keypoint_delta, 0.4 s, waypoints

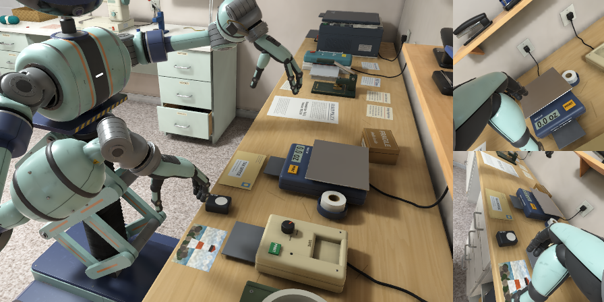R -102 476 583, 2 100 4, 86 -4 51, 75, tips 15 2 124, 21 92 126, 4 91 125, -12 92 122. L 132 341 896, 0 100 0, -94 0 34, 96, tips 15 12 123, 21 -106 124, 4 -106 125, -13 -107 122. Camera 602, 0 52 85, 100 0 0

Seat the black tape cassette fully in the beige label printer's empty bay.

R553527577528502476471497536t500500500i500500500m500500500r500500500 L500500500
